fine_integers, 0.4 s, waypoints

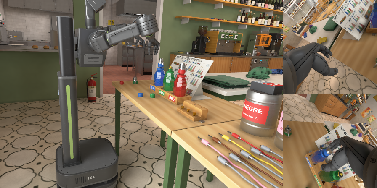R 462 -112 1035, 0 -1 -100, 89 46 0, 58, tips 12 4 104, 20 74 105, 5 75 106, -8 34 55, -18 33 50. L 543 300 1050, 0 -1 -100, -90 44 0, 44, tips 13 -11 104, 20 -68 106, 6 -67 105, -9 -34 56, -18 -33 50. Base. Camera -160 -1330 1123, 40 88 -28, 92 -40 5
46179,-11250,103530,16334,26763,-71,5765,1242,420,10422,2015,7413,10538,542,7477,10553,-824,3377,5516,-1792,3255,4975,54331,30010,105003,16567,-26649,84,4426,1291,-1065,10433,2034,-6755,10554,553,-6746,10533,-872,-3359,5554,-1817,-3278,4980,0,0,0

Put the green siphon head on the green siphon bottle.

45889,-4290,99248,9669,29853,-56,5950,1223,303,10416,2011,7453,10533,538,7564,10550,-829,3412,5495,-1768,3256,4978,54319,30013,105007,16569,-26655,83,4428,1336,-1034,10428,2030,-6799,10555,550,-6752,10530,-877,-3350,5543,-1774,-3287,4914,1,0,1
